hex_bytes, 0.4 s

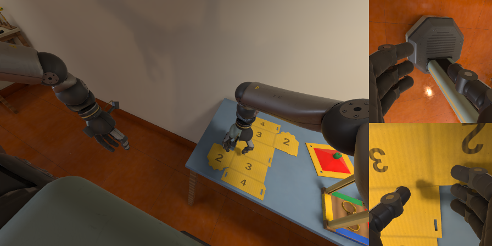R 234 656 396, 4 99 -11, -87 9 48, 47, tips 0 -33 145, 23 32 146, 0 32 146, -23 32 146. L -231 516 326, 32 94 -15, 84 -35 -40, 40, tips 0 30 145, 23 -28 147, 0 -28 147, -23 -28 147. Base. Camera 703, 0 77 64, 100 0 0

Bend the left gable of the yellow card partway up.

7FE81E92E81B7FC8029FB8008008008008008008008008008008008008428E08F37778247C8AFB800800800800800800800800800800800800800800800
